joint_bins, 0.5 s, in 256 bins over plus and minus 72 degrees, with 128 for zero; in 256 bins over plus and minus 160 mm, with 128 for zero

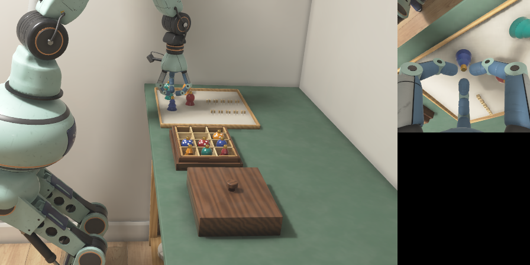R joints -26 24 116 -8 31 3, 364 195 61, 0 1 -100, 86 51 0, 21, tips 0 -19 132, 16 9 132, -16 10 132. Torso joints 204. Base. Camera 186 -1569 660, 14 91 -38, 99 -13 7

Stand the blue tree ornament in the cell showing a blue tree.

128 131 128 127 125 130 38 128 128 128 128 128 128 128 128 128 128 128 128 128
